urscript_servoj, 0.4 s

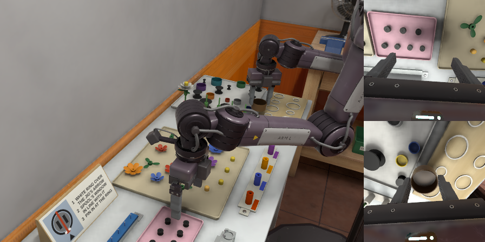R joints -9 10 -26 116 19 -104 67, 365 -123 75, 0 -1 -100, -85 -52 0, 53. L joints 7 1 45 101 -14 -107 -31, 380 482 91, 0 0 -100, 0 -100 0, 110. Torso joints 794. Base. Camera 149 1059 662, 35 -79 -51, -90 -43 5
servoj([-0.1539, 0.1783, -0.4605, 2.0265, 0.3373, -1.8188, 1.1778]) # right
rq_move(133) # right
servoj([0.1221, 0.0188, 0.7819, 1.7575, -0.2482, -1.8666, -0.5415]) # left
rq_move(0) # left
set_torso([0.794])
set_base([0.000, 0.000, 0.0000])

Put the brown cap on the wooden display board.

servoj([-0.1799, 0.2209, -0.6120, 2.0333, 0.3637, -1.7742, 1.3353]) # right
rq_move(140) # right
servoj([0.1222, 0.0193, 0.7811, 1.7565, -0.2481, -1.8661, -0.5407]) # left
